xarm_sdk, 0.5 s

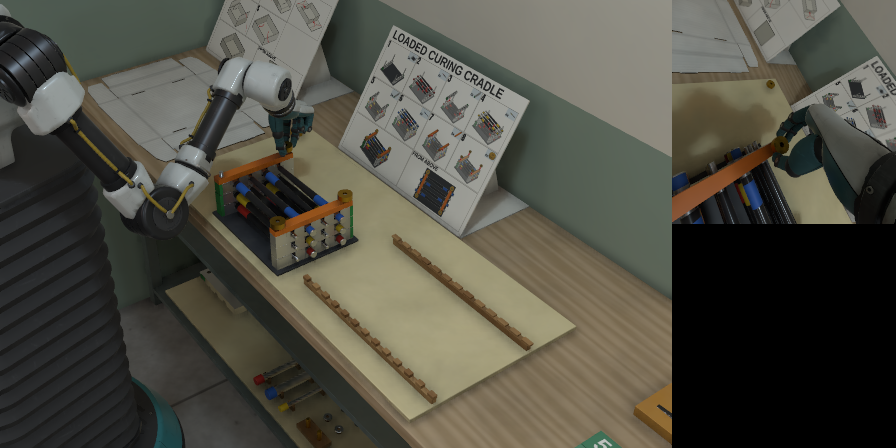R 503 -283 124, 0 0 -100, 93 36 0, 23, tips 15 28 124, 24 67 125, 7 66 124, -10 43 56, -22 41 51. Base. Camera -695 -1427 1138, 62 52 -59, 64 -77 0
arm.set_servo_cartesian([503.0, -282.8, 124.5, -179.9, 0.1, 111.0])
arm.set_gripper_position(203)
arm.move_thumb(14.8, 28.3, 123.9)
arm.move_index(23.9, 66.5, 124.9)
arm.move_middle(7.0, 65.8, 124.2)
arm.move_ring(-10.4, 42.9, 56.2)
arm.move_little(-21.9, 41.5, 51.3)
base.move(0.0, 0.0, 0.0)

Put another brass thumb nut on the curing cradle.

arm.set_servo_cartesian([502.8, -282.1, 125.1, -179.9, 0.3, 71.0])
arm.set_gripper_position(73)
arm.move_thumb(16.5, 41.2, 121.0)
arm.move_index(22.5, 60.8, 123.2)
arm.move_middle(6.6, 61.1, 122.6)
arm.move_ring(-10.7, 42.5, 55.6)
arm.move_little(-21.2, 40.6, 52.0)
base.move(0.1, 0.1, 0.0)
